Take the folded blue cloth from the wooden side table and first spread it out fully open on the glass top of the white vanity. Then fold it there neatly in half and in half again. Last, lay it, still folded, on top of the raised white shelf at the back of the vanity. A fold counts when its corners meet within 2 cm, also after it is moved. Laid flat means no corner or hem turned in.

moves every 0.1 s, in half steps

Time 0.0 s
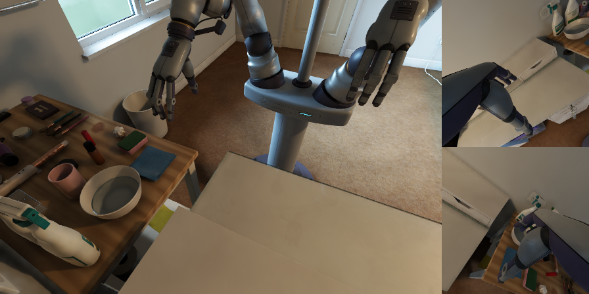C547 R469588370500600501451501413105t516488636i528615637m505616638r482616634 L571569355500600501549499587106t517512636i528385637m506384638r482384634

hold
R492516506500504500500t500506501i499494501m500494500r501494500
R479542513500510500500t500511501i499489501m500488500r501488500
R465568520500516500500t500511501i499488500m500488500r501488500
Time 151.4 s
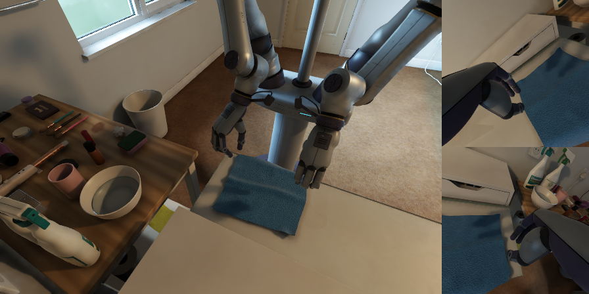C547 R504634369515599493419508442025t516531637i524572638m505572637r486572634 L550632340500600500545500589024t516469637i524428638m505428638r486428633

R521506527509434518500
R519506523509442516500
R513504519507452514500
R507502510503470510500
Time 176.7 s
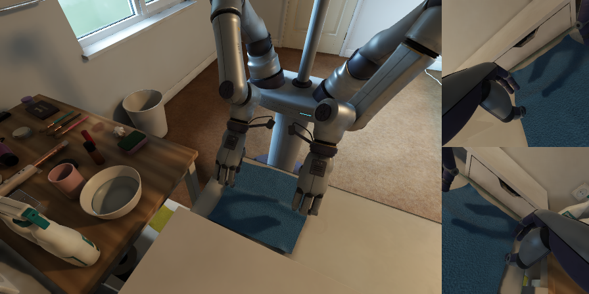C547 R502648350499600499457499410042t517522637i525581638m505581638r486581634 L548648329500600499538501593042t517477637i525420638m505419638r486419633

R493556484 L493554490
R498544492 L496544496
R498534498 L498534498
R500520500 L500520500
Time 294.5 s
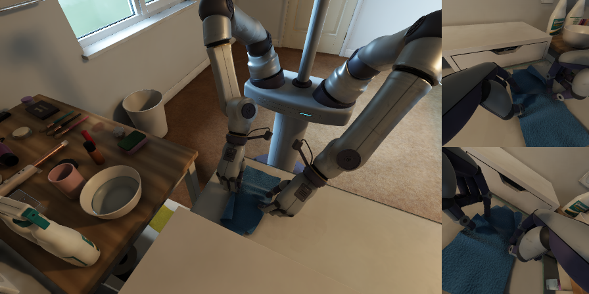C547 R505656347510599493452499412000t518537637i524566638m506536597r489529583 L527653332455583532548493587010t517471637i525423638m506466594r489470583

R500496500t498485501i502520500r500502507 L498472494500504500500t500511500i501492500
R500496500i501510499 L497478488500508498500t500509500
R500496500i500501500 L495488484502514496500i500497500
R500494500i500497501 L493492482502518496500m500500501r500500501
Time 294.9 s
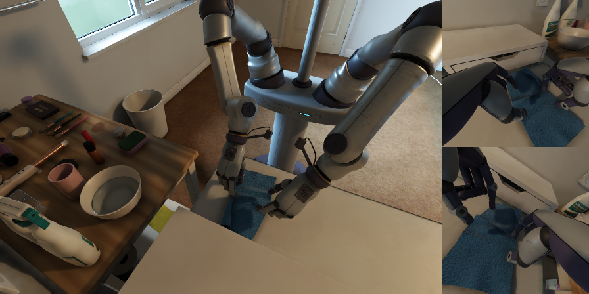C547 R505655347510599493452499412014t516527637i525579638m506536598r489530588 L526649329458583536555491583025t517481637i525416638m506464598r489469588

R500486500t500499500 L493498478502520496500
R500476500i500498500 L493498476500520496500
R500468500 L495500476500520496500
R506468502 L493500476500520496500
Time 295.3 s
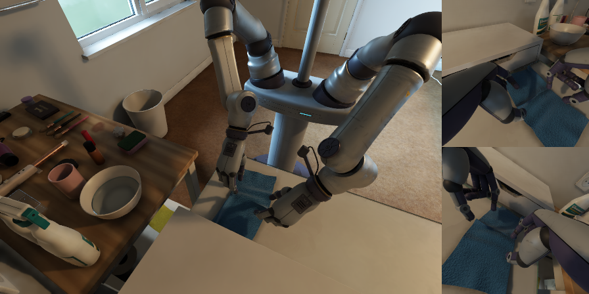C547 R505649347510599493452499412013t516526637i525576638m505536598r489531588 L525648325467584543567489573026t517482637i525416638m505464599r489469588

R516470505502502500500 L493500474502520496500
R528480509 L493500478502520496500
R537492512502502500500 L495502482500518498500
R543502514502504498500 L495506486500516498500
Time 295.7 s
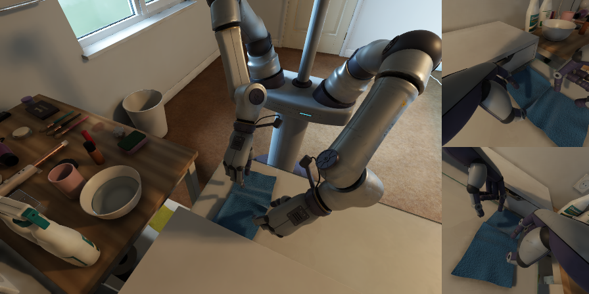C547 R512646349510599494450500413013t516526637i525576638m506536598r489531588 L524648320475584548577486563026t517482637i525416638m505464599r489469588

R545506514 L497512486500510498500
R543506514502502498500 L497518488500504500500
R543506514502502498500 L496520492
R541508514502504500500 L496522496
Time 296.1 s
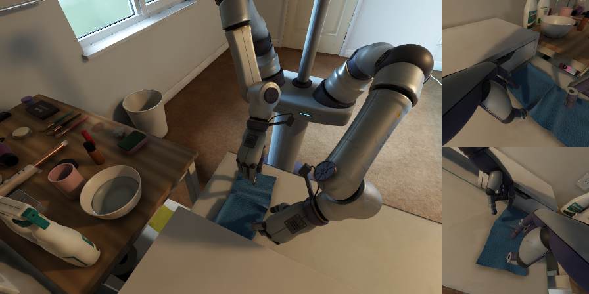C547 R521647353511599495448502414013t516526637i525576638m506536598r489531588 L523652318477584549579486560026t517482637i525416638m506464599r489469588

R533512512 L498520496
R524520507500502500500 L500520496
R512522503 L498520498
R504522502 L498518498
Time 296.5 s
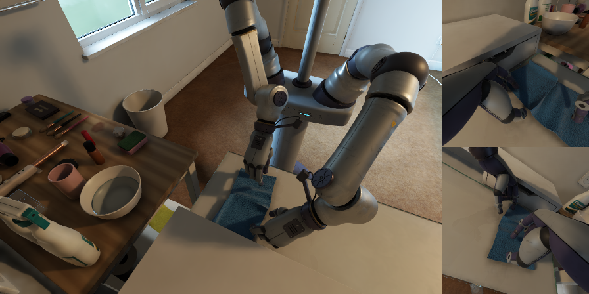C547 R526651354511599495447502415013t516526637i525576638m505536598r489531588 L523657318477584549579486560025t517482637i525416638m505464599r489469588

R500522500
R500522500 L500506500
R500520500
R500516500 Li500498501
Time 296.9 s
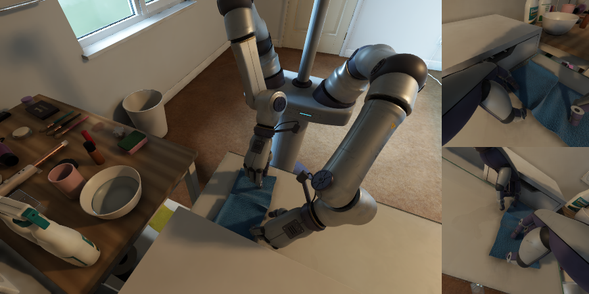C547 R526656354511599495447502415013t516526637i525576638m505536598r489531588 L522657317477584549579487560025t517482637i525418638m506464599r489469588

R500510498
Li500497501
hold
Li500496500
hold
L502504502
R500506502498500502500 L502496500i500496501
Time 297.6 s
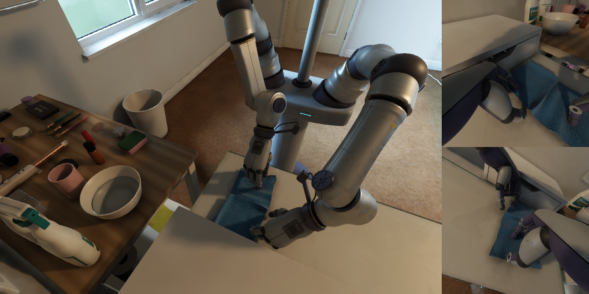C547 R526656354511599495447502415014t516526637i525576638m506536598r489531588 L523657317477584549579487560025t517482637i525417638m506464599r489469588

R500506502496500502500 L504488500
Rt500501500 L508488496
L514494495i500502499
L512504495
